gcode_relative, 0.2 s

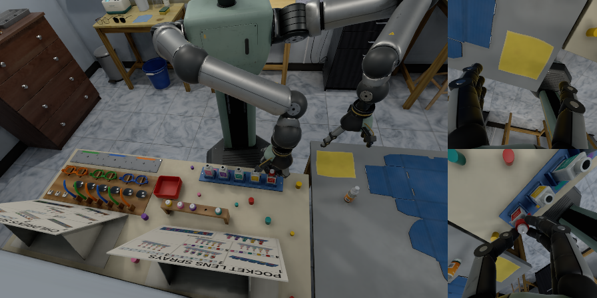R 499 130 859, -12 -6 -99, -78 -61 13, 10, tips 0 -14 144, 23 13 147, 0 14 146, -23 87 141. L 418 393 890, -1 0 -100, 4 -100 0, 126, tips 0 76 145, 23 -74 147, 0 -74 147, -23 -74 147. Base. Camera 916 24 1557, -60 -9 -79, 1 99 -12

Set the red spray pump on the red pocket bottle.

T1 G91 G1 X4.9 Y1.0 Z-0.8 A0.0 B-0.1 C-25.7 S0.0
